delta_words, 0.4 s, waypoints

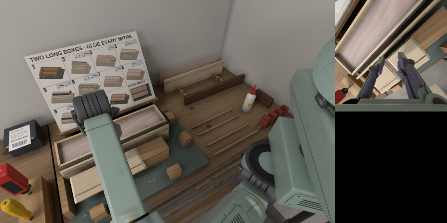R -195 529 346, -11 97 19, 96 16 -25, 34. Base. Camera 693, -1 71 70, 100 1 0

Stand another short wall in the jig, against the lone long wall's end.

R left 10 down 8 near 37 tipaway 13 ccw 34 tipright 5 B500500500
